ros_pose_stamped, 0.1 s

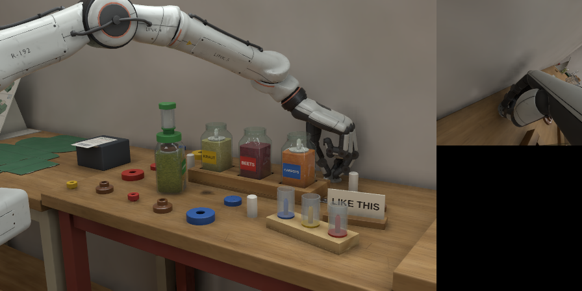R 657 -630 29, 2 -7 -100, 17 -98 8, 0, tips 21 55 176, 34 75 178, 9 76 178, -14 57 92, -30 56 82. Base. Camera -568 -695 393, 93 27 -24, 27 -96 -3
pose: {position: {x: 0.6575, y: -0.6296, z: 0.0291}, orientation: {x: 0.995, y: 0.088, z: 0.008, w: 0.038}}
gripper: {position: 0.0000}
thumb: {thumb_x: 0.0212, thumb_y: 0.0547, thumb_z: 0.1760}
index: {index_x: 0.0339, index_y: 0.0748, index_z: 0.1778}
middle: {middle_x: 0.0093, middle_y: 0.0764, middle_z: 0.1780}
ring: {ring_x: -0.0142, ring_y: 0.0570, ring_z: 0.0917}
little: {little_x: -0.0302, little_y: 0.0558, little_z: 0.0822}
base: {forward: 0.0000, left: 0.0000, turn_left: 0.000}

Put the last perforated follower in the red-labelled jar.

pose: {position: {x: 0.6573, y: -0.6290, z: 0.0435}, orientation: {x: 0.995, y: 0.096, z: 0.008, w: 0.038}}
thumb: {thumb_x: 0.0221, thumb_y: 0.0594, thumb_z: 0.1759}
index: {index_x: 0.0333, index_y: 0.0709, index_z: 0.1774}
middle: {middle_x: 0.0093, middle_y: 0.0754, middle_z: 0.1778}
ring: {ring_x: -0.0142, ring_y: 0.0575, ring_z: 0.0883}
little: {little_x: -0.0298, little_y: 0.0568, little_z: 0.0798}
base: {forward: -0.0001, left: 0.0000, turn_left: 0.000}
